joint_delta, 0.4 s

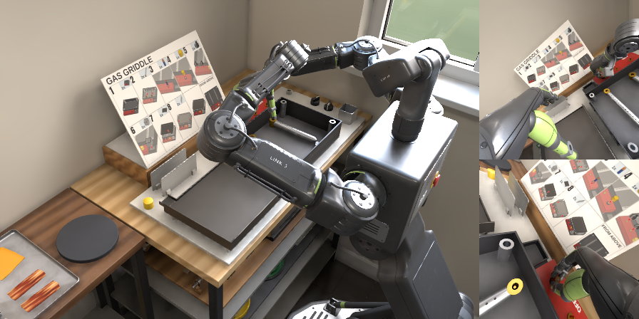R joints 99 41 -108 84 87 -42 17, 606 -175 966, 0 0 -100, 87 49 0, 6, tips 15 34 124, 24 53 125, 6 57 125, -10 41 60, -21 40 55. L joints 115 22 -79 109 81 -100 85, 427 17 1186, 0 0 -100, -100 0 0, 96, tips 15 12 123, 21 -106 124, 4 -106 125, -13 -107 122, -28 -104 102. Torso joints 431. Base. Camera -177 956 1929, 44 -63 -64, -81 -59 2

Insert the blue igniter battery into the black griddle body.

R498501499500498501500497t500502500i500500500m500499500r500500500l501500500 L500500500499500500499500 B500500500
